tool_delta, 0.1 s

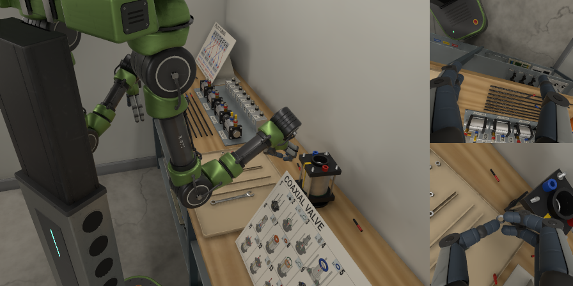R 256 760 1061, 44 83 34, 86 -28 -43, 3, tips 0 -11 129, 12 12 131, -12 7 130. L -340 740 1368, 0 100 0, -46 0 89, 126, tips 0 75 145, 12 -74 147, -12 -74 147. Base. Camera 1780, 0 55 83, 100 -1 0

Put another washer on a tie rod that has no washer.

R507514499507480529497t500503499i500496498m500501500 L500500500 B500500500
